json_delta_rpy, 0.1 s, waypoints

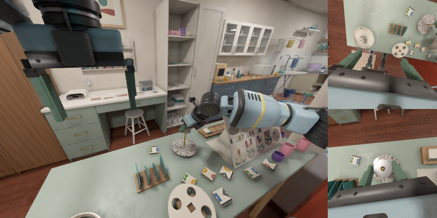R 603 -313 139, 52 9 -85, 17 -99 0, 51. L 431 9 391, 0 0 -100, 0 -100 0, 110. Base. Camera 213 -34 479, 83 -33 -44, -37 -93 0

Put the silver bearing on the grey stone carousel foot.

{"right": {"position": {"x": 0.9, "y": -0.2, "z": -15.8}, "rotation": {"roll": -0.7, "pitch": -0.1, "yaw": 0.1}, "grip": 0.37}, "left": {"position": {"x": -0.2, "y": -0.6, "z": -0.9}}, "base": {"forward": -0.4, "left": -0.1, "turn_left": 0.0}}
